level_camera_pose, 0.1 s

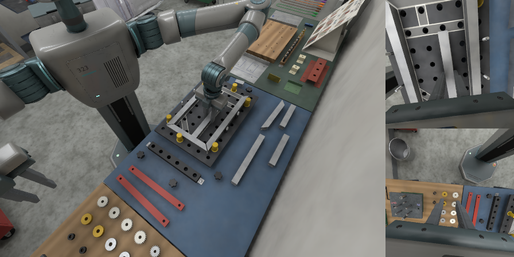R -419 498 119, 0 100 0, 63 0 77, 38. L 63 696 492, 0 100 0, 81 0 -58, 25. Base. Camera 755, -2 85 53, 100 2 0
R395625280500600500563500577038 L516674373500600500581500442025 B500500500

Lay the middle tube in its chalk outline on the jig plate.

R395625280500600500563499577038 L516674373500600500581500442036
